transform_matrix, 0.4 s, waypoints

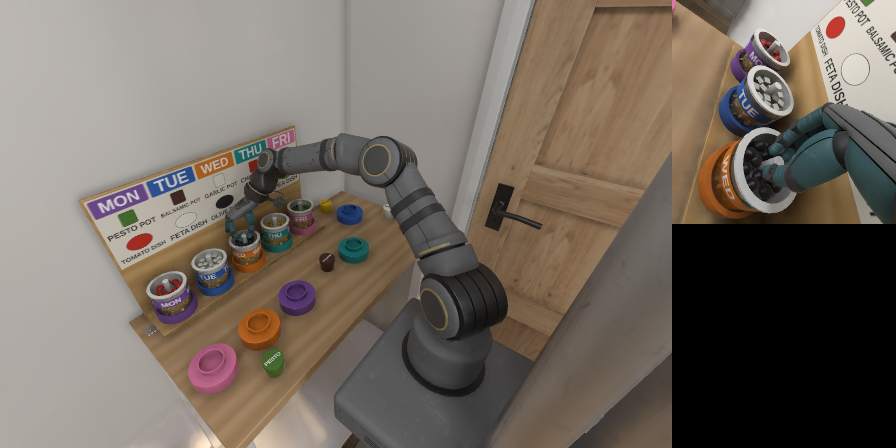R 614 34 990, 3 0 -100, 50 87 1, 12, tips 13 26 104, 18 49 105, 3 53 106. Base. Camera 2 372 1486, 53 -62 -58, -77 -64 -2
matrix: -0.865 0.501 0.032 0.614 0.501 0.865 -0.004 0.034 -0.030 0.012 -0.999 0.990; gripper: 0.012; thumb: 0.013 0.026 0.104; index: 0.018 0.049 0.105; middle: 0.003 0.053 0.106
base: 0.000 0.000 0.000

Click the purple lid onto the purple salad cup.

matrix: -0.865 0.501 0.026 0.584 0.501 0.865 0.000 0.035 -0.022 0.013 -1.000 1.006; gripper: 0.063; thumb: 0.013 -0.001 0.105; index: 0.017 0.078 0.105; middle: 0.004 0.078 0.105
